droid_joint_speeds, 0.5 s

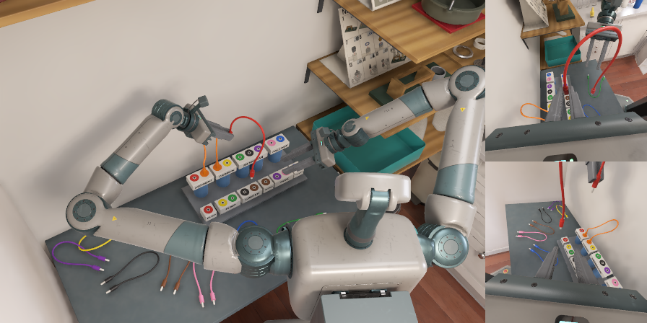R joints 125 20 -133 126 14 -2 87, 476 94 352, 5 76 -65, 100 -1 7, 40. L joints 96 79 -75 120 119 -63 -24, 523 289 459, 31 -66 -69, -91 -42 -1, 13. Torso joints 802. Base. Camera -462 338 1559, 62 -6 -78, -6 -100 3

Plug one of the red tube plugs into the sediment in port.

[-0.06, -0.08, 0.02, 0.03, -0.22, -0.22, 0.13, 0.69, 0.00, -0.02, 0.00, 0.00, 0.00, 0.01, 0.02, 1.00, -0.002, 0.000, 0.000, 0.000]
